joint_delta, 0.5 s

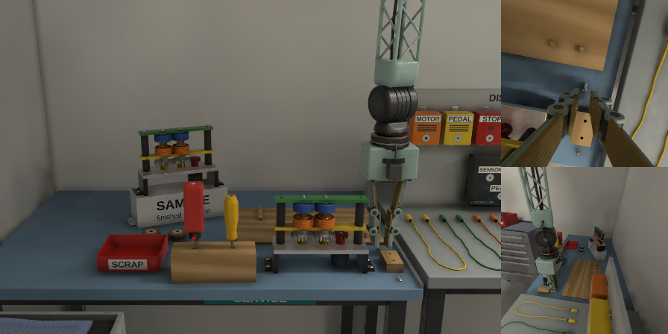R joints 3 57 121 2 2 21, 659 -37 17, 0 0 -100, -45 -89 0, 19. Torso joints 328. Camera -236 840 563, 84 -47 -29, -49 -87 0

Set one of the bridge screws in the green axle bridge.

R500509499503490482500
